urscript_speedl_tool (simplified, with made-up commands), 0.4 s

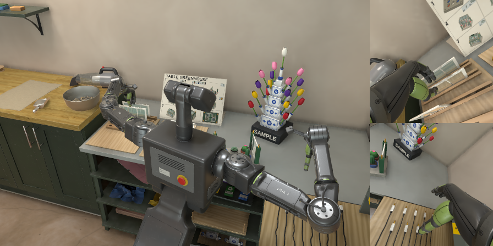R 511 810 997, 0 100 0, 54 0 84, 96, tips 15 -12 123, 21 106 124, 4 106 125, -13 107 122, -28 104 102. L -353 927 1732, 1 100 0, -31 0 -95, 17, tips 15 -31 124, 24 -63 125, 6 -63 125, -10 -40 66, -22 -39 60. Base. Camera 1065, -1 53 85, 100 1 0

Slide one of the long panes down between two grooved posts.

right: speedl(in_tool([0.000, 0.000, 0.000, 0.00, 0.00, 0.00]), a=5)
right: rq_move(0)
right: set_thumb([0.000, 0.000, 0.000])
right: set_index([0.000, 0.000, 0.000])
right: set_middle([0.000, 0.000, 0.000])
right: set_ring([0.000, 0.000, 0.000])
right: set_little([0.000, 0.000, 0.000])
left: speedl(in_tool([0.004, -0.002, 0.000, 0.00, 0.00, 0.00]), a=5)
left: rq_move(209)
left: set_thumb([0.000, 0.000, 0.000])
left: set_index([0.000, 0.000, 0.000])
left: set_middle([0.000, 0.000, 0.000])
left: set_ring([0.000, 0.000, 0.000])
left: set_little([0.000, 0.000, 0.000])
set_base([0.000, 0.000, 0.000])
